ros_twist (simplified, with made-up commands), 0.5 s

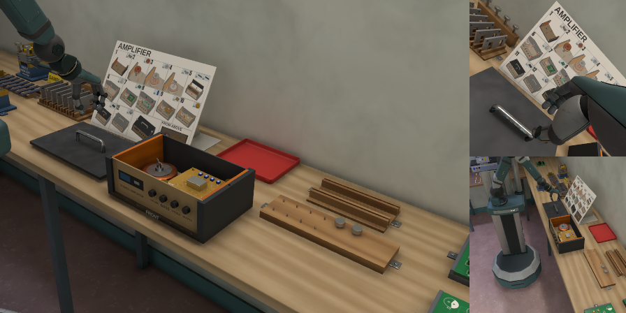R -15 489 152, 0 0 -100, -12 99 0, 34, tips 15 22 124, 21 71 125, 4 71 125. Base. Camera 1163 -196 722, -58 66 -48, 73 68 5

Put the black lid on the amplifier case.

twist: {linear: {x: 0.000, y: 0.000, z: 0.000}, angular: {x: 0.00, y: 0.00, z: 0.00}}
gripper: {position: 0.034}
thumb: {thumb_x: 0.000, thumb_y: 0.000, thumb_z: 0.000}
index: {index_x: 0.000, index_y: 0.000, index_z: 0.000}
middle: {middle_x: 0.000, middle_y: 0.000, middle_z: 0.000}
cmd_vel: {linear: {x: -0.038, y: 0.000}, angular: {z: 0.016}}
